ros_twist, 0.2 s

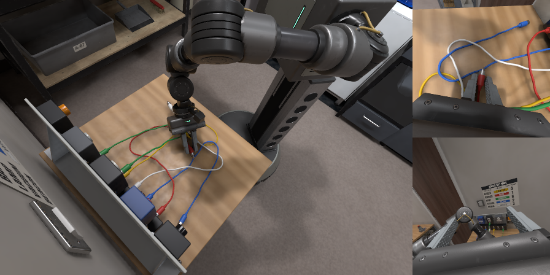R 410 -43 544, 57 82 -7, 81 -58 -8, 110. L 468 282 17, -9 60 -79, 99 15 0, 20. Base. Camera 592 605 699, -23 -45 -86, -96 23 14

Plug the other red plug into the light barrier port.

right_twist: {linear: {x: 0.000, y: 0.000, z: 0.000}, angular: {x: 0.00, y: 0.00, z: 0.00}}
right_gripper: {position: 0.110}
left_twist: {linear: {x: -0.006, y: 0.001, z: 0.001}, angular: {x: 0.00, y: 0.00, z: 0.00}}
left_gripper: {position: 0.020}
cmd_vel: {linear: {x: 0.000, y: 0.000}, angular: {z: 0.00}}
